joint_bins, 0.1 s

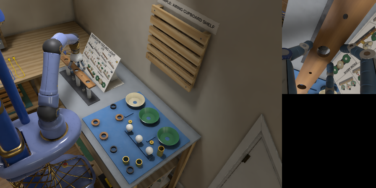R joints -49 30 1 88 -1 62 45, 389 378 157, 0 0 -100, 100 7 0, 61, tips 0 -48 146, 29 19 145, -28 19 145. Torso joints 517. Base. Camera -52 -881 1200, 46 54 -70, 81 -58 8

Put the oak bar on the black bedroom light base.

128 129 128 129 128 126 128 84 128 128 128 128 128 128 128 128 128 128 128 128 128
